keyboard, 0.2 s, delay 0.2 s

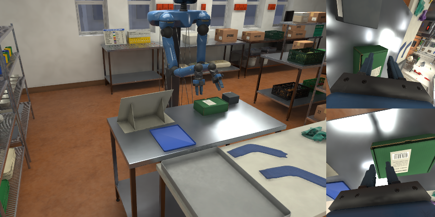R 325 775 1972, 8 98 -16, 90 0 44, 30. L 537 766 2096, 31 69 -65, 30 -72 -62, 40. Base. Camera 927, 1 42 91, 100 -2 0

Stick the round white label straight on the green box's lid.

R> a2 r1
